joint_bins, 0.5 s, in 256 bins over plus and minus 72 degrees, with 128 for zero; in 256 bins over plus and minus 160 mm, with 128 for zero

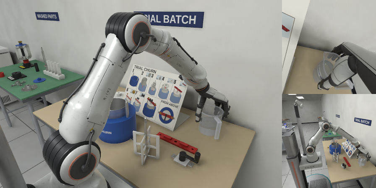R joints 8 31 96 -42 25 44, 752 -121 92, 0 -1 -100, 88 -47 0, 104, tips 23 2 179, 30 125 178, 6 129 178, -18 124 173, -39 124 155. Torso joints 458. Base. Camera -113 -390 641, 69 58 -44, 63 -78 -3

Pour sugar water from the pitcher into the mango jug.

130 118 124 152 138 89 167 128 128 128 128 128 128 128 128 128 128 128 128 128 128 128 128 128 128 128
